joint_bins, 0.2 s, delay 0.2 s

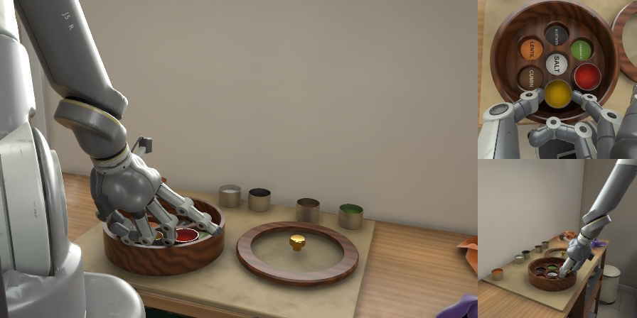R joints -34 28 -26 133 -57 1 174, 540 30 67, 38 -14 -91, -26 -97 4, 45, tips 0 -34 175, 30 126 155, 0 34 178, -30 -25 119. Torso joints 755. Base. Camera -248 -234 498, 94 12 -33, 14 -99 3

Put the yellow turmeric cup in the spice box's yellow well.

128 128 128 128 128 128 128 115 128 117 127 128 128 128 128 135 128 128 128 128 128 128 128 128
